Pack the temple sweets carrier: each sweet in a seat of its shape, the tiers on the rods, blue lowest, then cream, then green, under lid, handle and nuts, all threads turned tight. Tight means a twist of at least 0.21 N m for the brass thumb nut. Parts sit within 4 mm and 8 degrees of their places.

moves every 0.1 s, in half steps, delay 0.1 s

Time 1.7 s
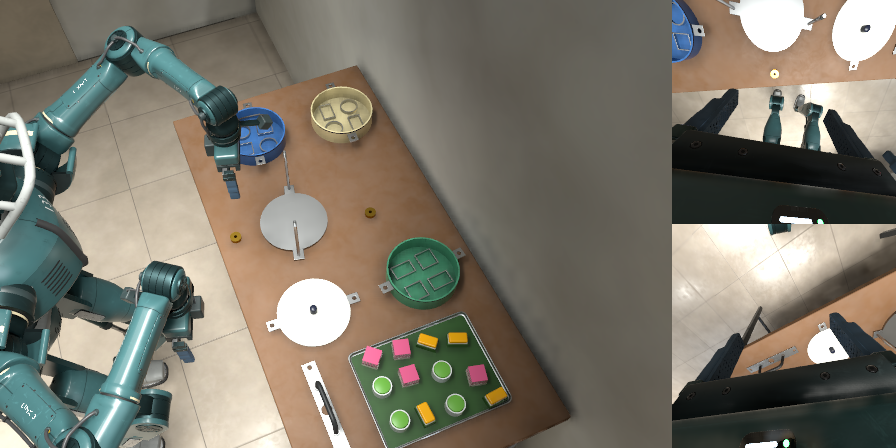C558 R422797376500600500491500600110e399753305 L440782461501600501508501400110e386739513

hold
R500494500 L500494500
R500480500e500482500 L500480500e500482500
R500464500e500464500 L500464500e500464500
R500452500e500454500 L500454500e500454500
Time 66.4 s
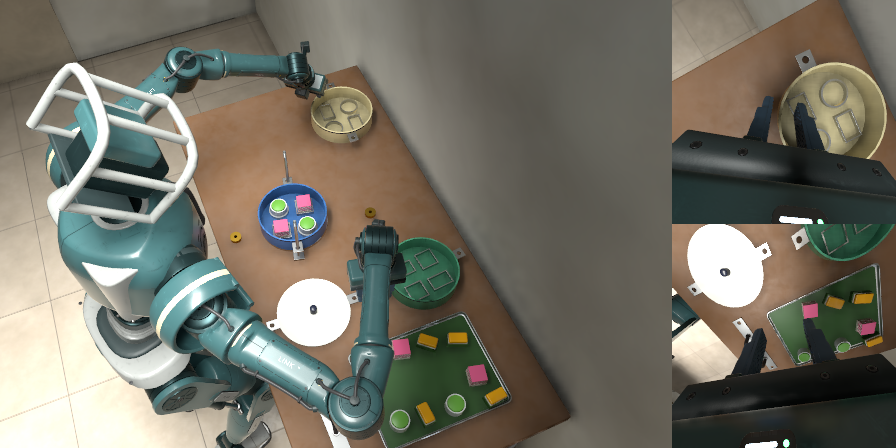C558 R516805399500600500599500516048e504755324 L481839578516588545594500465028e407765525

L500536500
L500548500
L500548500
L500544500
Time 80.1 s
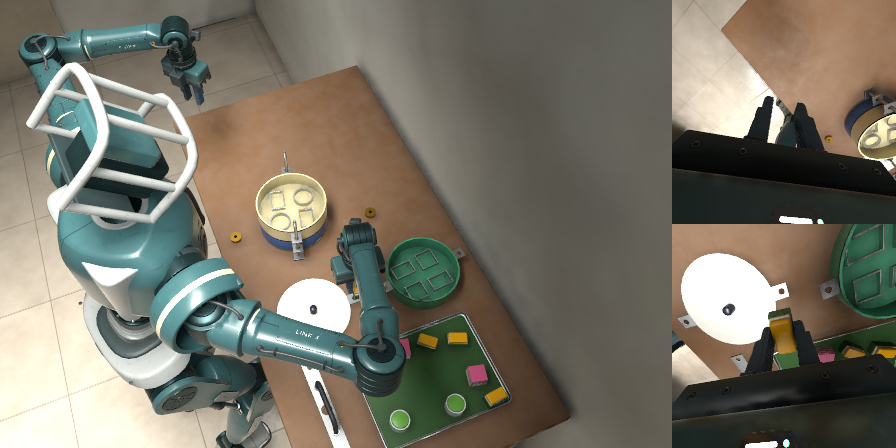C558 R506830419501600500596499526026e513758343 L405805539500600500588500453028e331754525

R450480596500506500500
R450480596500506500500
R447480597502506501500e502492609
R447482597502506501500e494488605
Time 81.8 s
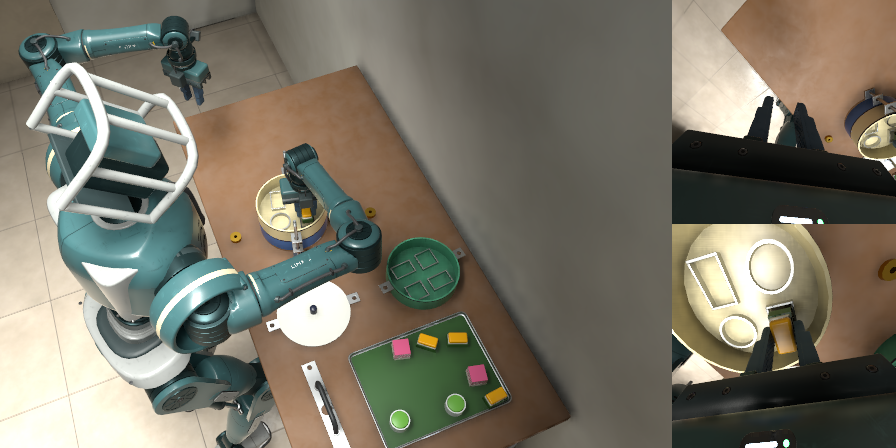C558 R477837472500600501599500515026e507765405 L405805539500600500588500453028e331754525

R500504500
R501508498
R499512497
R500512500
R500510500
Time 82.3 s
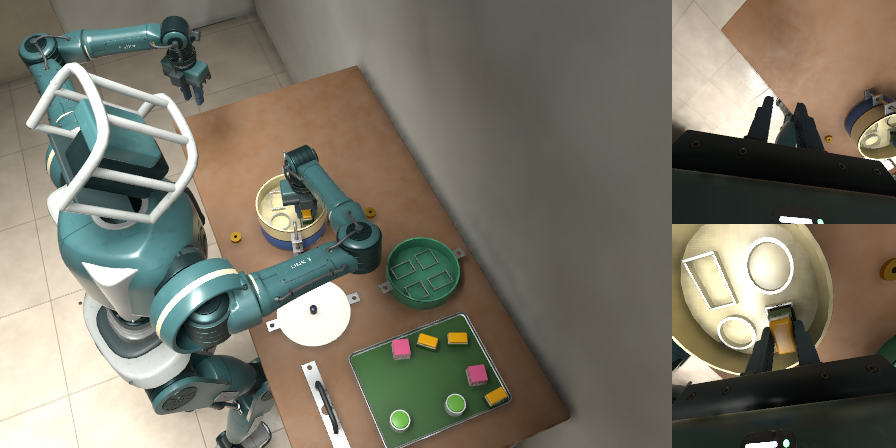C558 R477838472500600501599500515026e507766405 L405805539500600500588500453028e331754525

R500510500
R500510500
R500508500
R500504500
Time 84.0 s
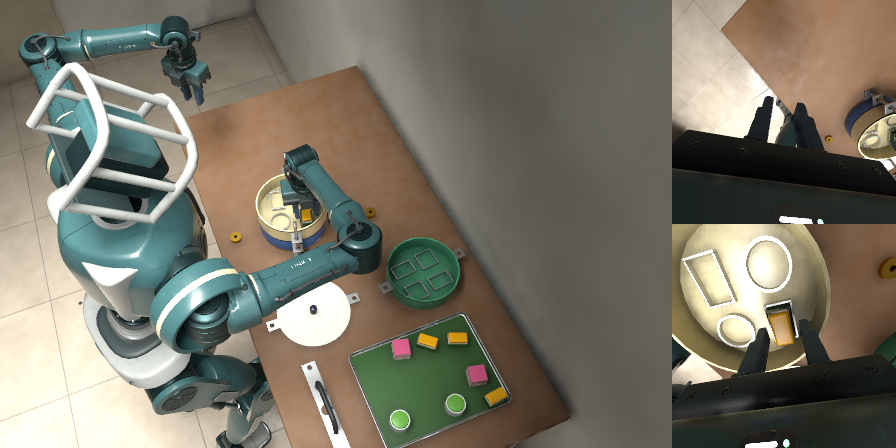C558 R477836471500600500599499516039e507765405 L405805540500600500588500453028e331754525

R544438451500482500500
R558460433500476500500 L500500500
R565488423500472500500e528482411
R569506421500468500500
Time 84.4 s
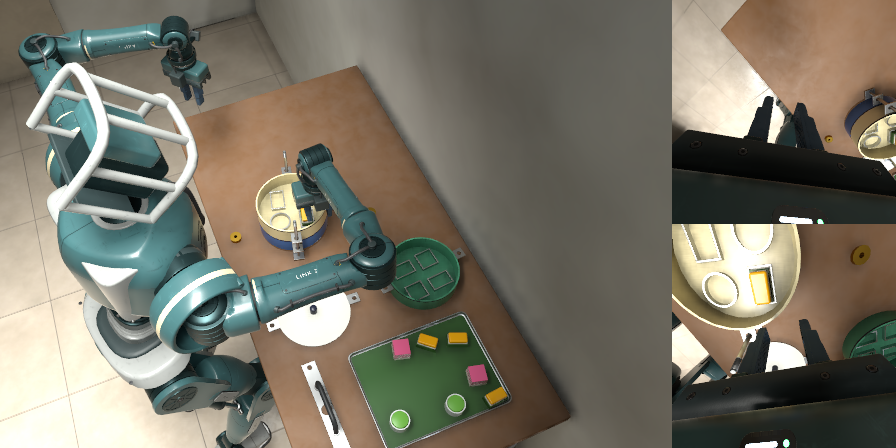C558 R487824460501600501595499530039e513758393 L405805540500600500588500453028e331754525

R571518420497468501500
R571522420497468501500
R569522419498470499500
R569522419500470500500
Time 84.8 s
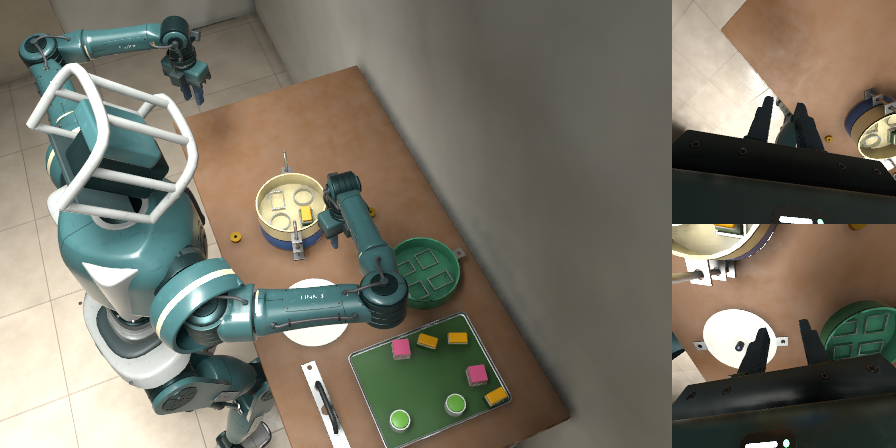C558 R502828444500600501586499551039e517758374 L405805540500600500588500453028e331754525

R571522420500468500500
R571522420500468500500
R571522420498468499500e488500428
R569522421498468499500e485500434
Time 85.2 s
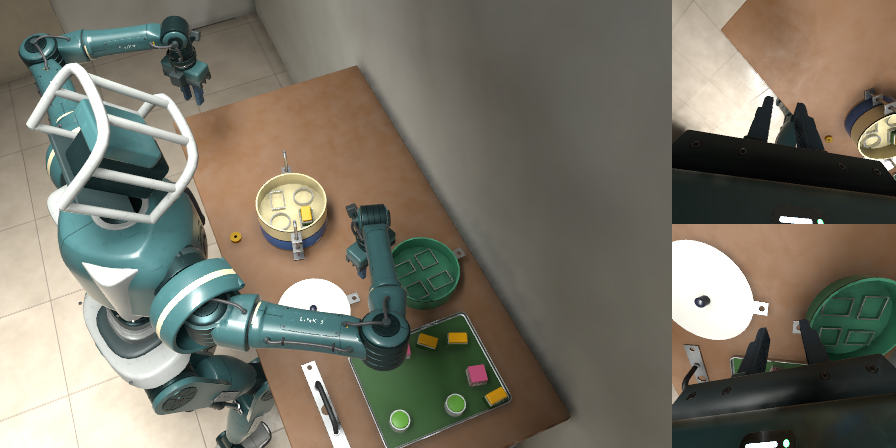C558 R517833427500600501572499569039e516760355 L405805540500600500588500453028e331754525

R570522422500468500500e483500437
R571522420500470500500
R571522420500470500500
R569522421500468500500
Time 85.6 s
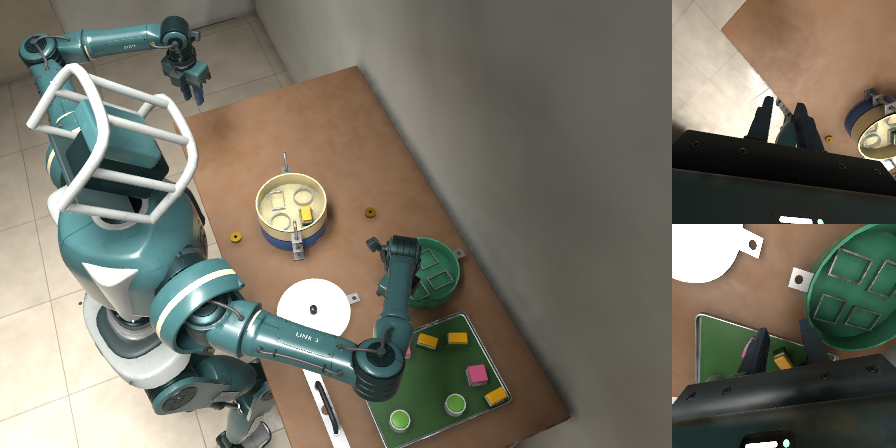C558 R532837410500600501555499583039e513760342 L405805540500600500588500453028e331754525

R568520423498468499500
R563518427499472497500
R549516445501478498500
R533510463500486500500
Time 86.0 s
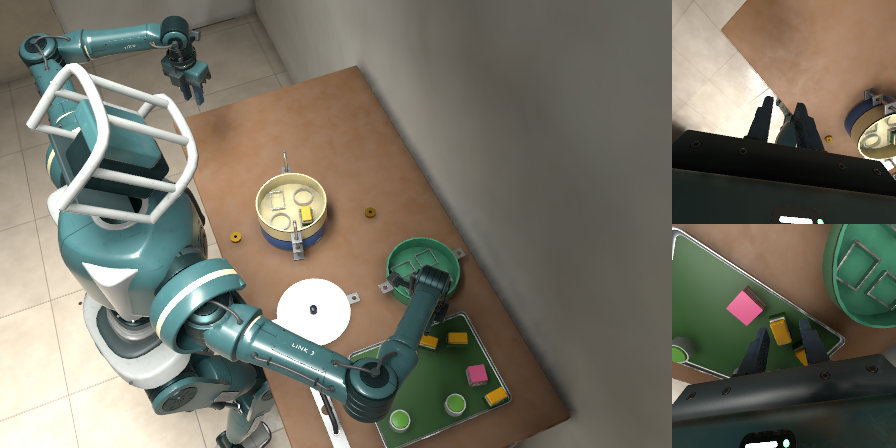C558 R545841395501600501537499593039e509762334 L405805540500600500588500453028e331754525

R516504483500492500500
hold
R500500500
hold
R500504500
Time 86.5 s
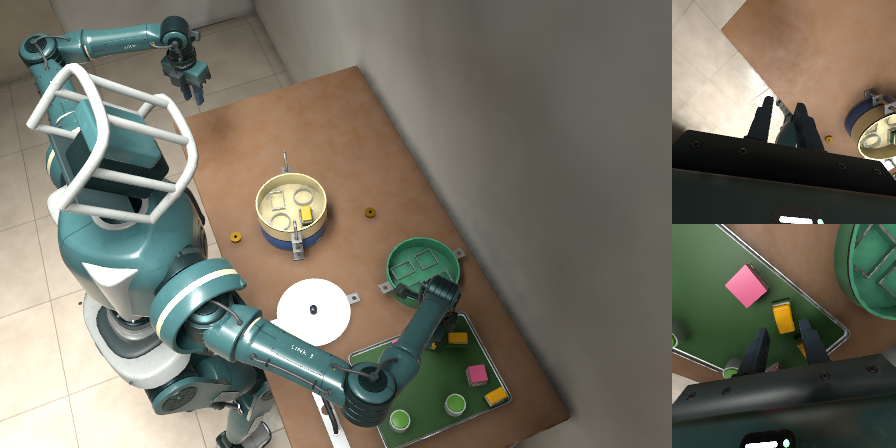C558 R548842391500600501532499595039e508762332 L405805540500600500588500453028e331754525

R500516500498502499500
R499530502
R499540502500502500500
R500544500
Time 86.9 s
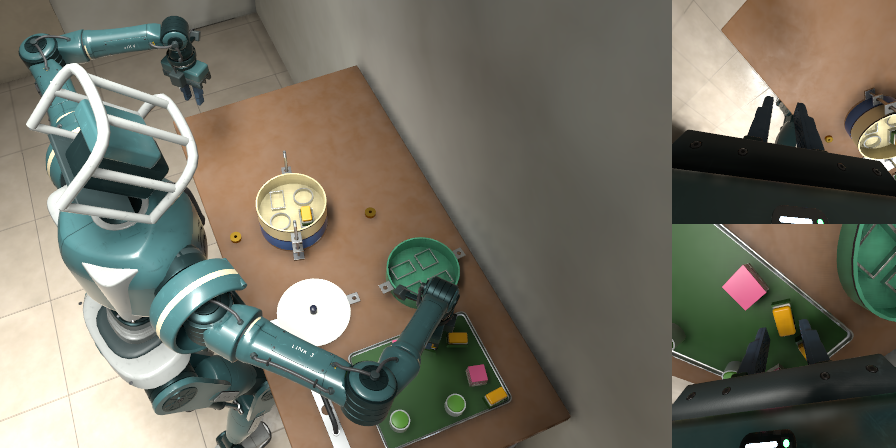C558 R548845392501600501532499595039e509763333 L405805540500600500588500453028e331754525

R500540500500502500500
R499530502e506506514
R499516502e504498509
R500506500
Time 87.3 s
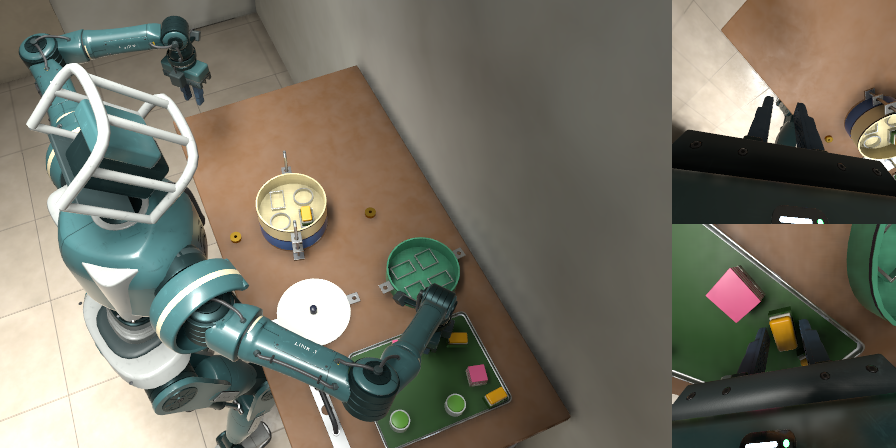C558 R548854392500600500534499594039e510766336 L405805540500600500588500453028e331754525

hold
hold
R500500500500500500486
hold
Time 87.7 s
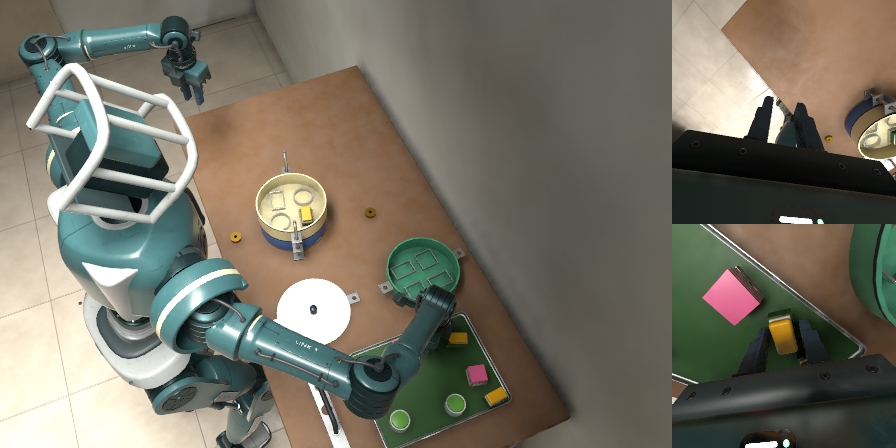C558 R548854392501600501534499594039e510765336 L405805540500600500588500453028e331754525

hold
hold
hold
hold
R499480502
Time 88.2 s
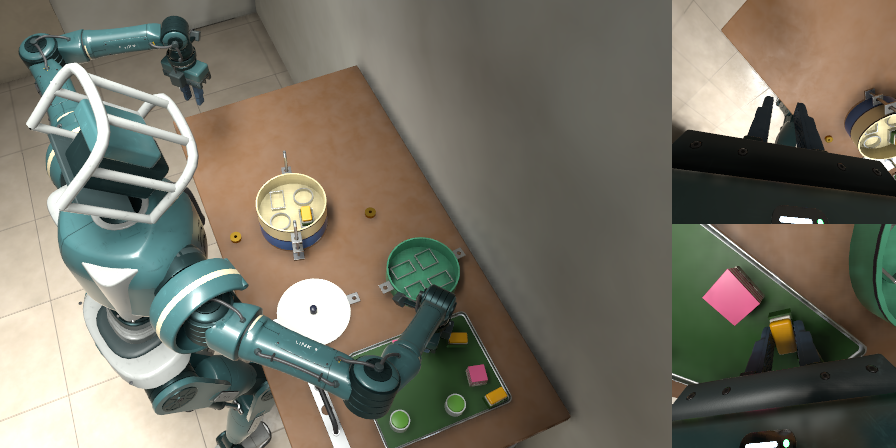C558 R548854392501600500534499594026e510765336 L405805540500600500588500453028e331754525

R494456508500502500500
R479434523500508500500
R461428540500514500500
R444436559500518500500
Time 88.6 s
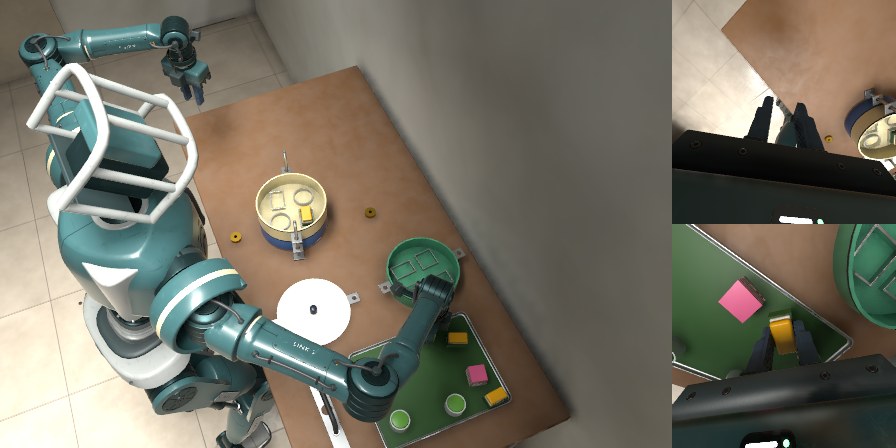C558 R545845395501600501537499593026e509763334 L405805540500600500588500453028e331754525

R433452571500522500500
R427468579500526500500
R423478582499526502500e521488547
R421482583501526503500
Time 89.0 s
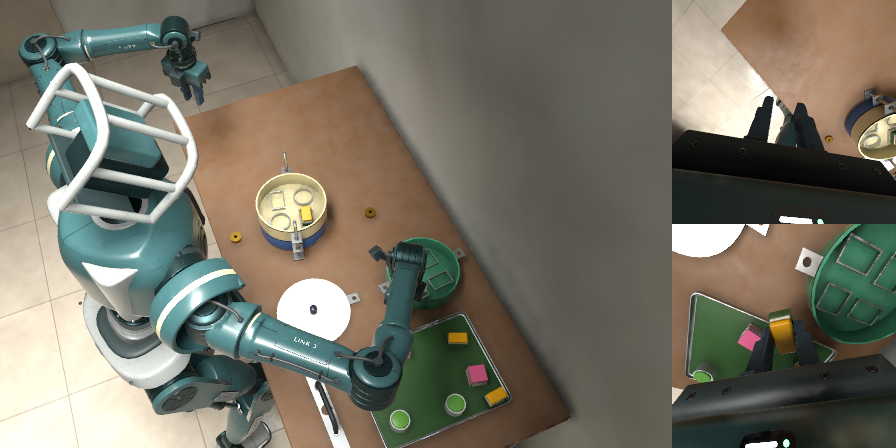C558 R531835410501600500552499585026e511760338 L405805540500600500588500453028e331754525

R421482583502528501500
R421482583500528500500
R421484585500528500500
R421484585500528500500
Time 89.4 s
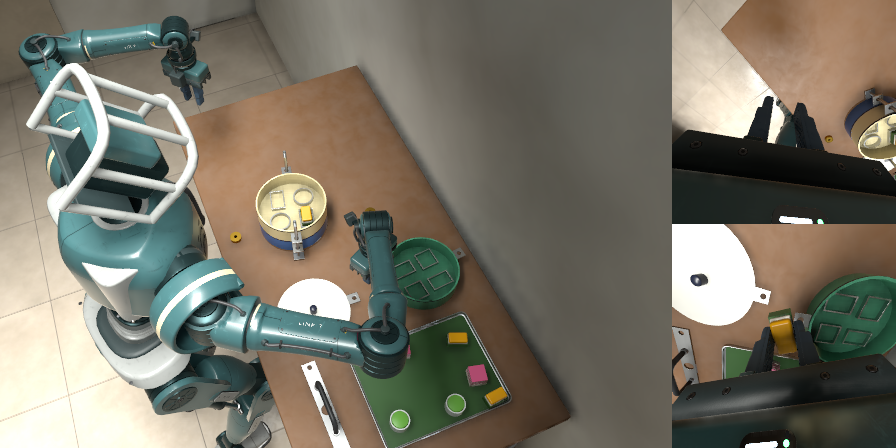C558 R514831427501600500567499574026e515759352 L405805539500600500588500453028e331754525

R421484583502528501500e508494588
R421482583502528501500e502490591
R422482584500526500500
R422482584500526500500
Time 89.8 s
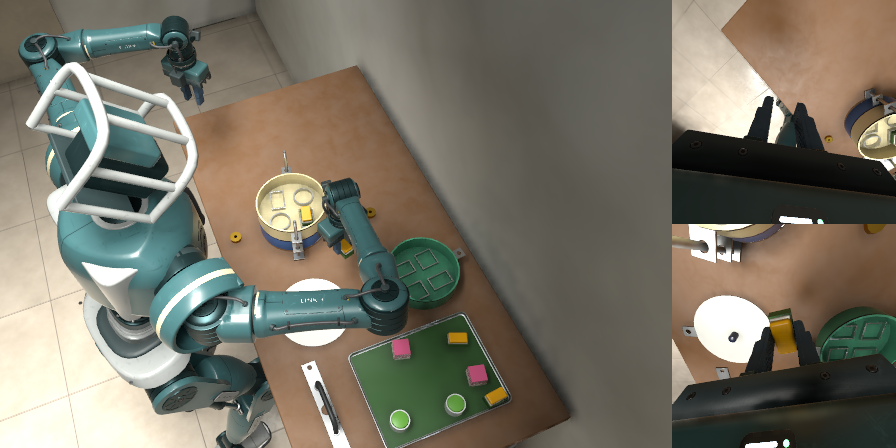C558 R498828444501600501581499559026e517758371 L405805540500600500588500453028e331753525

R421482583502528501500
R421482583502528501500
R421484583500528500500
R422486584500526500500
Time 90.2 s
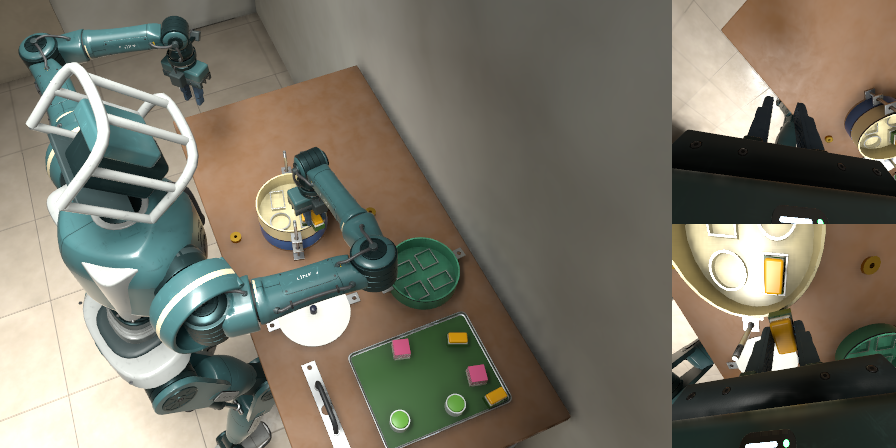C558 R481824462501600500591499542026e513758392 L405805539500600500588500453028e331754525

R423488582502526501500e454496593
R425500578502526501500e449502589
R430516574502524501500e445510579
R444542559500518500500
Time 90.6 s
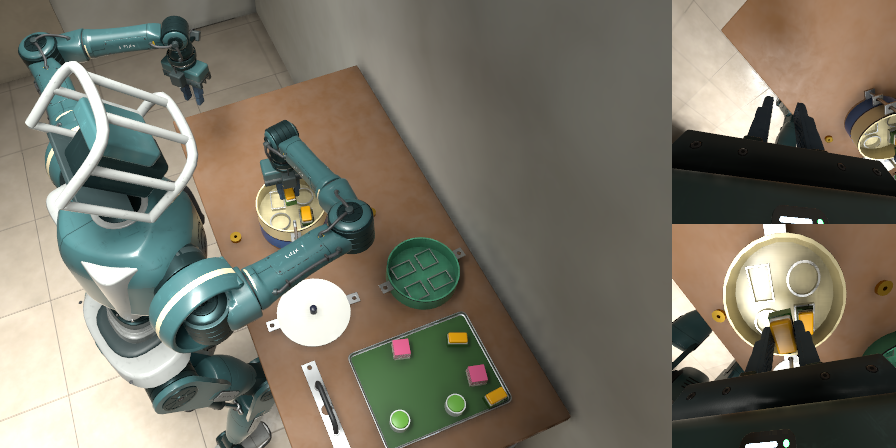C558 R465823478500600500597500524026e503757412 L405805539500600500588500453028e331753525

R461558545500514500500
R478560525
R490548511502504501500
R499528502
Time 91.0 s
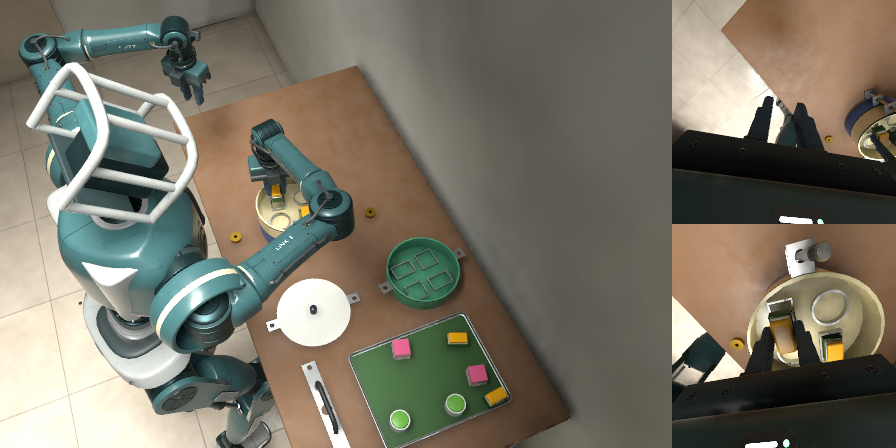C558 R457834487500600500599500515026e494764423 L405805540500600500588500453028e331754525

hold
hold
hold
R500502500
R500506500501498498500
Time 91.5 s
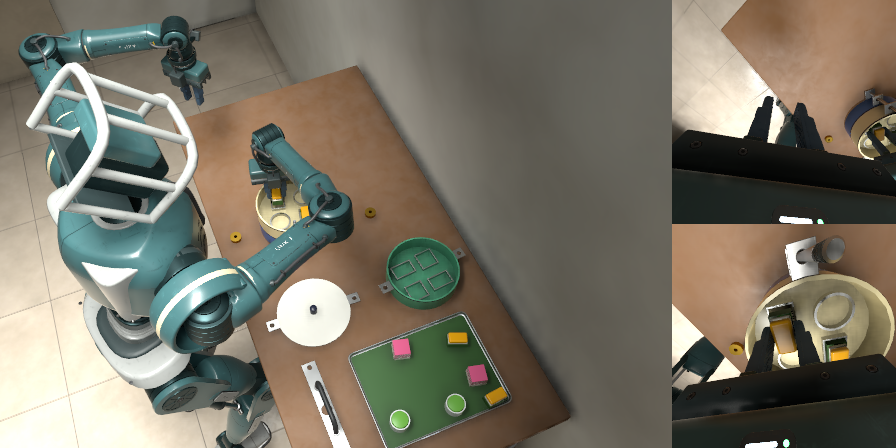C558 R457837487500600500599500515026e494766423 L405805540500600500588500453028e331754525

R500510500
R500510500
R500510500
R500510500
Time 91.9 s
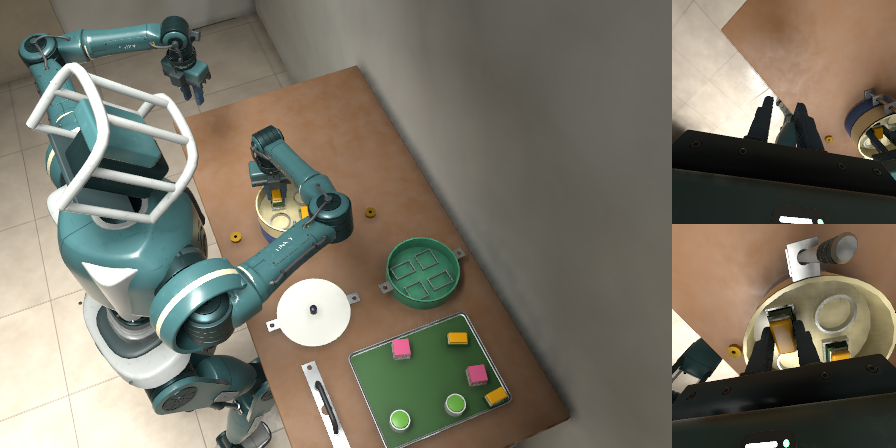C558 R457839487501600501599499516026e493767423 L405805540500600500588500453028e331754525

R500510500
R500508500
R500506500
hold
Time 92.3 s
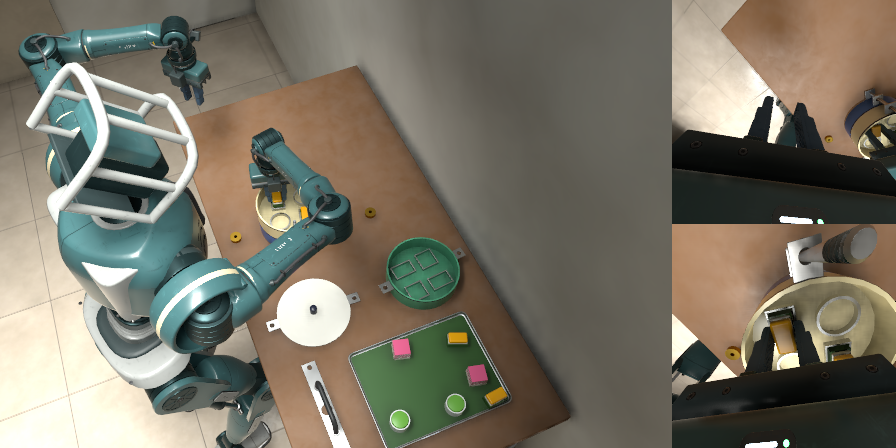C558 R457841487501600501599499516026e493768423 L405805540500600500588500453028e331754525

hold
hold
R500500500500500500513
hold
hold
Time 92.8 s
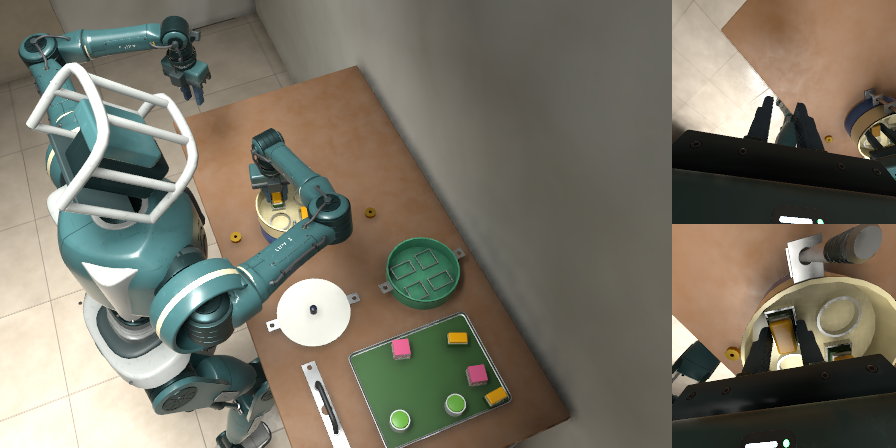C558 R457841487501600501599499515036e493768423 L405805540500600500588500453028e331754525

hold
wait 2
R500478500
R500452500
R500424500
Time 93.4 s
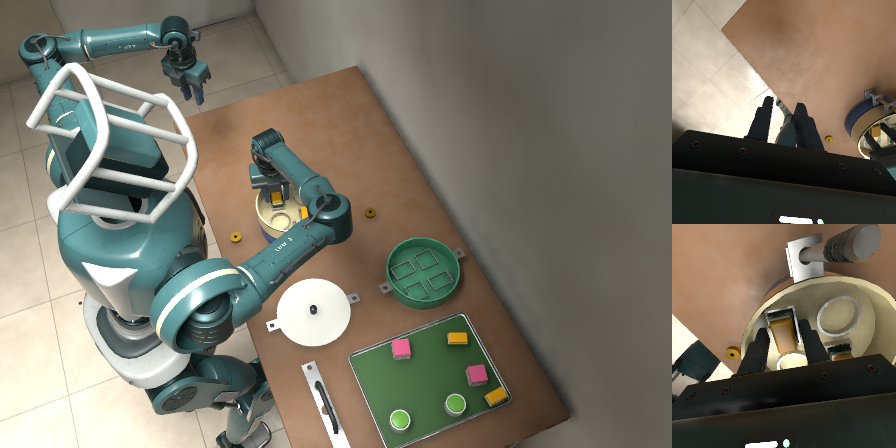C558 R457840487501600501599499516039e493767423 L405805540500600500588500453028e331754525

R500408496
R506398488
R513400475500502500500
R525416452500504500500
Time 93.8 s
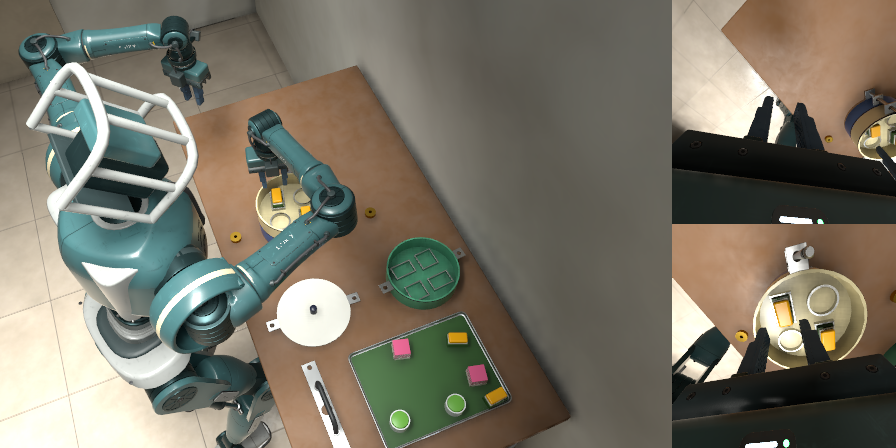C558 R458821486501600501599499516039e496757421 L405805540500600500588500453028e331754525

R535440428500508500500
R546470409499510502500
R550498400497510501500
R554516397497510501500
